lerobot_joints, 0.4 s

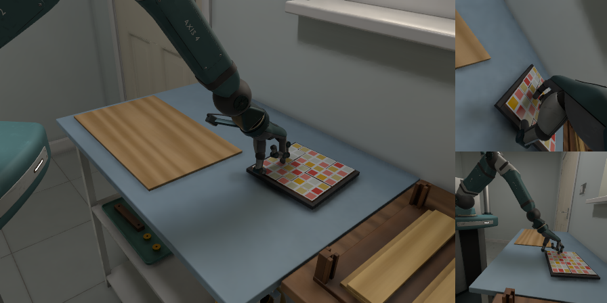R joints -30 45 101 -6 -20, 588 313 30, 16 -15 -98, 69 73 1, 35, tips 16 13 110, 15 82 112, 6 45 63. Torso joints 594. Base. Camera 505 -426 518, -3 86 -52, 100 5 2
{"j1.pos": -30.4, "j2.pos": 45.1, "j3.pos": 101.2, "j4.pos": -5.6, "j5.pos": -20.3, "grip.pos": 37, "thumb_x.pos": 16.2, "thumb_y.pos": 13.2, "thumb_z.pos": 110.2, "index_x.pos": 15.5, "index_y.pos": 82.1, "index_z.pos": 111.9, "middle_x.pos": 6.0, "middle_y.pos": 44.7, "middle_z.pos": 62.8, "t1.pos": 594.2, "forward.pos": 0.0, "left.pos": 0.0, "turn_left.pos": 0.0}

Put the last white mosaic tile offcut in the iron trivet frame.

{"j1.pos": -29.4, "j2.pos": 37.4, "j3.pos": 100.1, "j4.pos": 4.1, "j5.pos": -16.8, "grip.pos": 35, "thumb_x.pos": 15.2, "thumb_y.pos": 13.2, "thumb_z.pos": 110.2, "index_x.pos": 15.4, "index_y.pos": 80.8, "index_z.pos": 110.8, "middle_x.pos": 6.0, "middle_y.pos": 43.0, "middle_z.pos": 71.9, "t1.pos": 594.3, "forward.pos": -0.2, "left.pos": 0.0, "turn_left.pos": 0.0}
